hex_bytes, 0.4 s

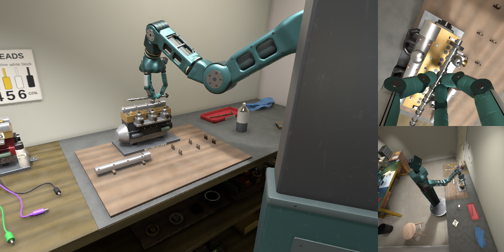R -129 228 890, 5 100 3, 55 0 -83, 8, tips 0 -16 153, 9 5 152, -10 6 153. Base. Camera 443, 1 37 93, 100 -2 0

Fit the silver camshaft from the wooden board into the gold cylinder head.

7CB80594380180F7F2FFC800800800800800800800800800800800800
